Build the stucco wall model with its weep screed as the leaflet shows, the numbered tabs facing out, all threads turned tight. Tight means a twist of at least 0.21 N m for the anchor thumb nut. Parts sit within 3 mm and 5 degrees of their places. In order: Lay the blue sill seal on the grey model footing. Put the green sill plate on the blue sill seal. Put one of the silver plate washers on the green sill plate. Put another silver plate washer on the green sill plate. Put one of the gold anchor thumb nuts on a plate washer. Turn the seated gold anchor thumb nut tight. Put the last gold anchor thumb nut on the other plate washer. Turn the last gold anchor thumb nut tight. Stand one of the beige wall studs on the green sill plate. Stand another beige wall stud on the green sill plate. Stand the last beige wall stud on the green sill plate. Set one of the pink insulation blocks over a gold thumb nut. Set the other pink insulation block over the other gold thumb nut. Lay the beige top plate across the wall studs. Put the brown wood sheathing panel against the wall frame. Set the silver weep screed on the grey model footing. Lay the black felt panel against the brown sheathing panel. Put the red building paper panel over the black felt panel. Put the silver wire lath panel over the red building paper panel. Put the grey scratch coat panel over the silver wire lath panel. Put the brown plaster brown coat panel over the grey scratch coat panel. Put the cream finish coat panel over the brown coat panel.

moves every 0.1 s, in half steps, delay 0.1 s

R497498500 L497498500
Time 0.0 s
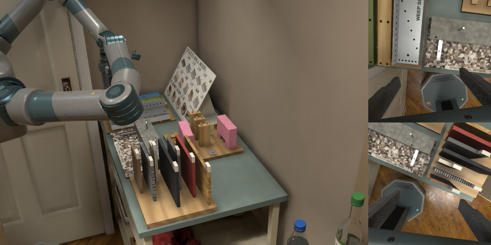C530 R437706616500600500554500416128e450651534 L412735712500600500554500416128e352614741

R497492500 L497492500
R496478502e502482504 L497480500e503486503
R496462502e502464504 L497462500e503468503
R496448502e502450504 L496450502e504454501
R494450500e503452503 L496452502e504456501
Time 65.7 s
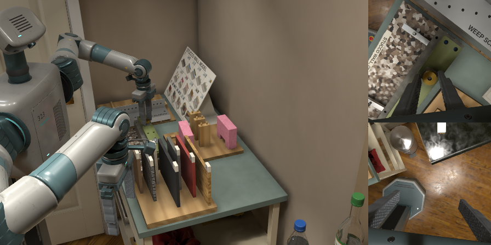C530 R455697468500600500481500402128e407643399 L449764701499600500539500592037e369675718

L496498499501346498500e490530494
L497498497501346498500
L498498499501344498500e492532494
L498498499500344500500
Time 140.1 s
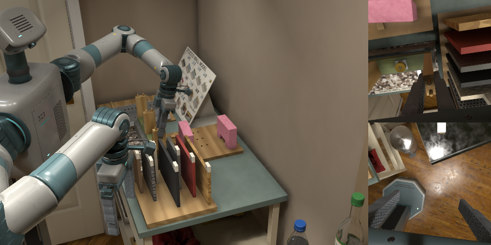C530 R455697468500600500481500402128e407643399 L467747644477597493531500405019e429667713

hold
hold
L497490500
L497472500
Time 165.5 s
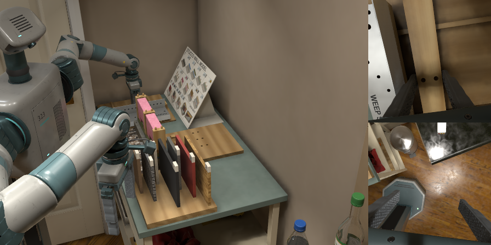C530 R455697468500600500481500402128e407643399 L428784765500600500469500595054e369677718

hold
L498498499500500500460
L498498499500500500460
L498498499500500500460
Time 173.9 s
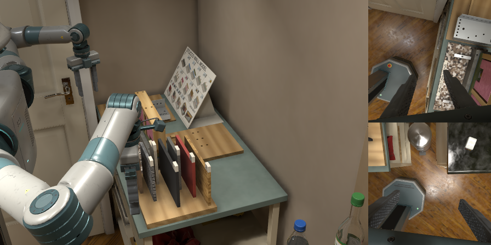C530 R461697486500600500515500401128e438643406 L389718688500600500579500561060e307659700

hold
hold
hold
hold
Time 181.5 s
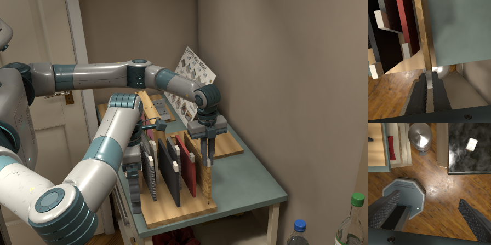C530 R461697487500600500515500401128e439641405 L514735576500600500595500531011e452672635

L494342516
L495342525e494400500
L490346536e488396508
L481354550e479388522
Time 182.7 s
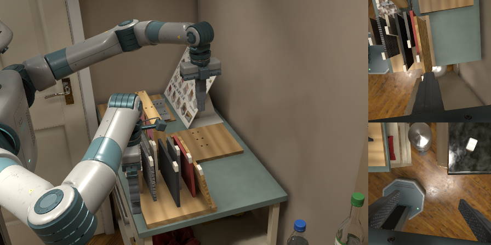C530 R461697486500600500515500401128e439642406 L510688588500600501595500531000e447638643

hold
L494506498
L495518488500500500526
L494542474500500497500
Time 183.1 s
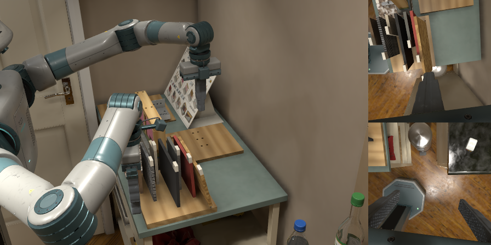C530 R461697486500600500515500401128e439642406 L509688588500600501595500531000e447638643

L494570455501500493500
L491596443504500485500
L491614437507500477500
L491622437508500472500
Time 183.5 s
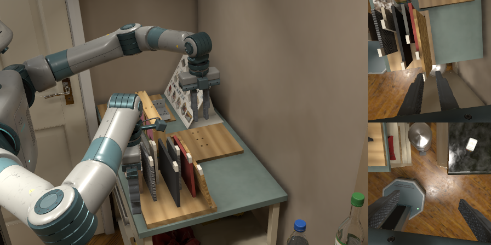C530 R461697486500600500515500401128e439642406 L509697582503600501595497531026e448643642

L491626437509500471500
L491618443507500477500
L490602450
L491580464
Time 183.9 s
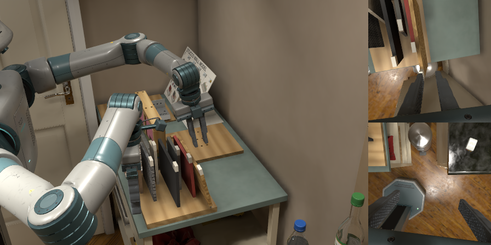C530 R461697486500600500515500401128e439642406 L508716572517598507594482530026e450651640

L491562479
L494540492
L496522499
hold
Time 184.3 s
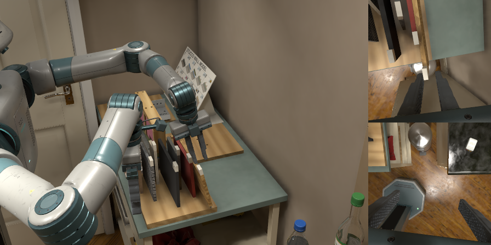C530 R461697486500600500515500401128e439642406 L507728568520598507593479530026e452657637

hold
hold
L497506500498502499500
L497518500
L497536500
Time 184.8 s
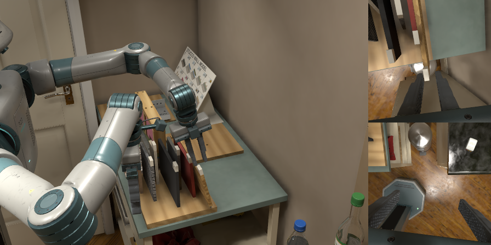C530 R461697486500600500515500401128e439642406 L507729567520598507593479530026e452658637

L499548502
L497552500
L497546500
hold
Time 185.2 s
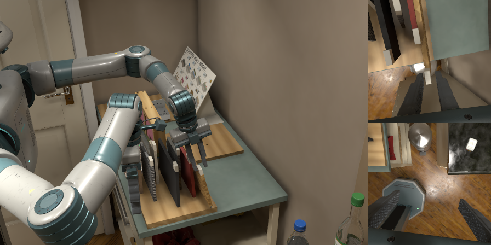C530 R461697486500600500515500401128e439642406 L507735567520598506593479530026e452662637

hold
L496504502
hold
L497500503500500500474
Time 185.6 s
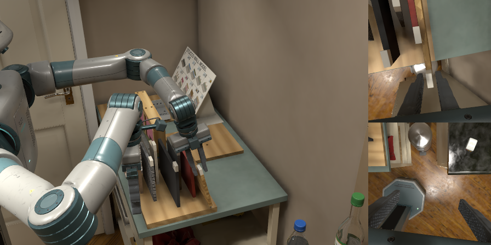C530 R461697486500600500515500401128e439642406 L507739567520598506593479530026e452664637

hold
hold
hold
L499490502
L499472502
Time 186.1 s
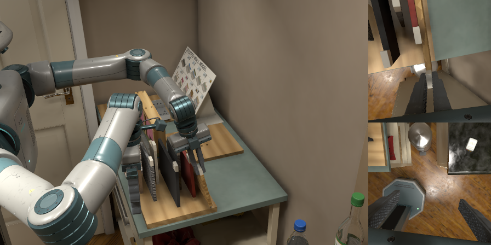C530 R461697486500600500515500401128e439642406 L507739567520598506593479530011e452665637

L499440502
L497400503501500498500
L493366505
L491346508
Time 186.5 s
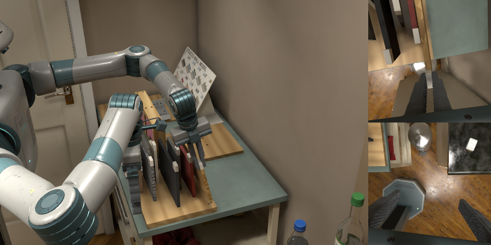C530 R461697486500600500515500401128e439642406 L508731567520598505593479530011e452661638

L490338512
L488338521503500500500
L481342534
L471348549502500501500e471414528
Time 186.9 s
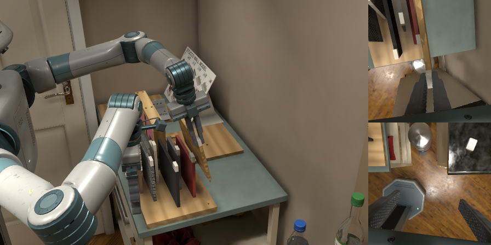C530 R461697486500600500515500401128e439642406 L507707569520598506593479530011e450648639

L456368570500500506500e460430553
L437396593499500507500e451448576
L418428612499500510500e442470595
L405452621498502512500e434486609
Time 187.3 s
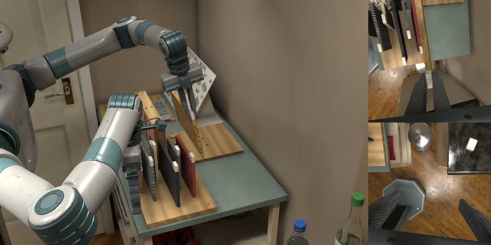C530 R461697486500600500515500401128e439642406 L500687579518598505593481531011e445636646

L394466622500500513500e427496614
L385474617498500514500e422500610
L379480612498500514500e418504606
L377486611498500514500e411506605
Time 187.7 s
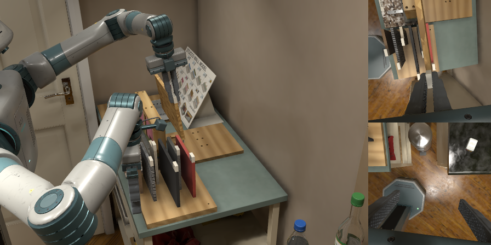C530 R461697487500600500515500401128e439642406 L485682597512599503594487531011e434635664

L379498612500500513500e398494602
L383514616500500513500e392502600
L389534618500500513500e389520597
L398550620500500513500e390540593
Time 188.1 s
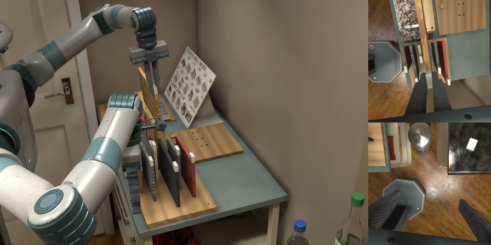C530 R461697487500600500515500401128e439642406 L467682614507600501595493531011e418634680

L412566622500500513500
L426580621
L443592617
L458602611
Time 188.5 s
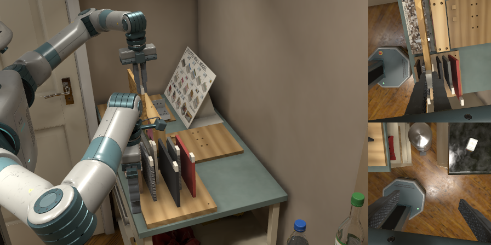C530 R461697487500600500515500401128e439642406 L454692633502600499595499530011e401642695

L475612607
L490618602
L500616592e449552523
L509608579
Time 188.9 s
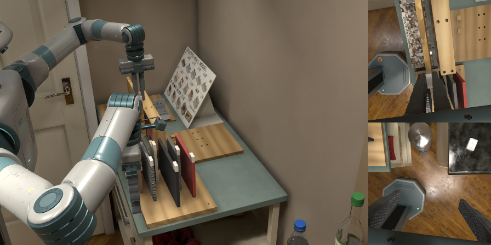C530 R461697487500600500515500401128e439642406 L451710649501600498595499530011e386653703

L510590559
L507570535
L504546517
L499524504
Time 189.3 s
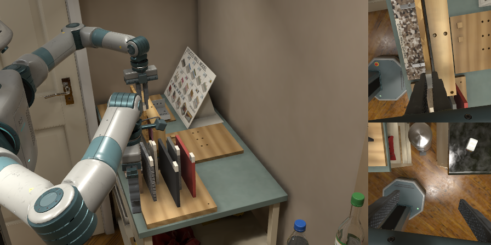C530 R461697487500600500515500401128e439642406 L453725658501600499595500530011e380659705

hold
hold
hold
hold
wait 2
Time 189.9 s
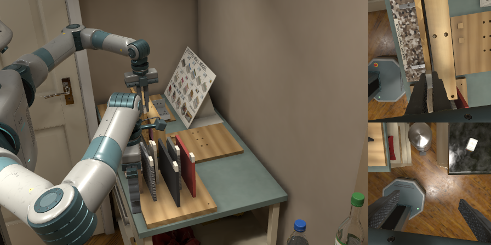C530 R461697487500600500515500401128e439642406 L453727659501600499595500531011e380660705

L498496496504500501500
hold
hold
hold
hold
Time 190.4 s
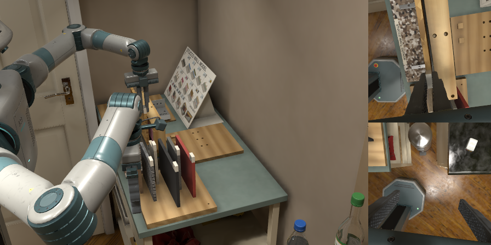C530 R461697487500600500515500401128e439642406 L453727658500600500595500531011e381660705

L500500500
L502506501
L502514501
L500520500
L500528500
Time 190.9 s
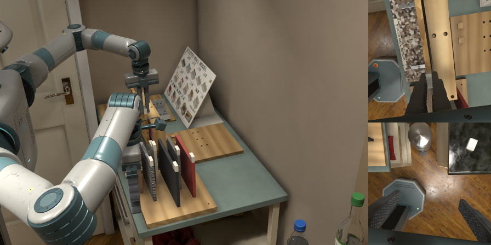C530 R461697487500600500515500401128e439642406 L453728658500600500595500531011e381661705

L500534500
L498528499502500501500
hold
hold
